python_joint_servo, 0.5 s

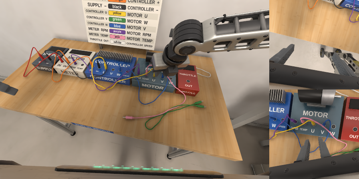R joints 100 37 -107 118 70 -69 77, 440 -95 147, 36 8 -93, 18 -98 -1, 25. L joints -24 66 51 127 83 -111 10, 294 429 216, 20 -3 -98, -15 -99 0, 110. Torso joints 478. Base. Head 2 54. Camera 113 2 481, 58 2 -81, 3 -100 0
right.servo_j([1.743, 0.637, -1.873, 2.066, 1.220, -1.210, 1.340])
right.gripper.move(0.025)
left.servo_j([-0.427, 1.147, 0.892, 2.211, 1.450, -1.936, 0.182])
left.gripper.move(0.110)
torso.move(0.478)
base.move(0.000, 0.000, 0.000)
head.move(0.034, 0.950)

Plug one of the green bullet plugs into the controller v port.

right.servo_j([1.742, 0.739, -1.877, 1.992, 1.511, -1.233, 0.783])
left.servo_j([-0.427, 1.149, 0.893, 2.211, 1.451, -1.937, 0.183])
